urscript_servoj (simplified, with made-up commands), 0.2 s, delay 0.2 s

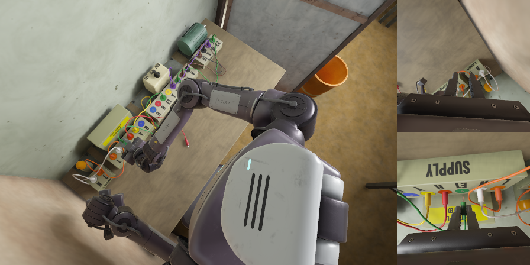R joints 63 -4 -129 67 -13 -67 141, 538 59 918, 86 0 -51, 0 100 -1, 12. L joints -17 1 2 129 9 -100 -54, 386 250 1050, 21 0 -98, 68 71 15, 24. Torso joints 928. Base. Camera 173 60 1939, 11 -23 -97, -80 -59 5
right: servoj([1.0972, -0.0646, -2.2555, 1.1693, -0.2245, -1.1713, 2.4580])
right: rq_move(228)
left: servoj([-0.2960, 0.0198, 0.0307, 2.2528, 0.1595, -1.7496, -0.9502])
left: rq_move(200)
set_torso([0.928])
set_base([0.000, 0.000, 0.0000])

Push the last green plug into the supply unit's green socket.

right: servoj([1.0851, -0.0738, -2.2668, 1.1490, -0.2131, -1.1657, 2.4576])
right: rq_move(255)
set_base([0.000, 0.000, 0.0001])
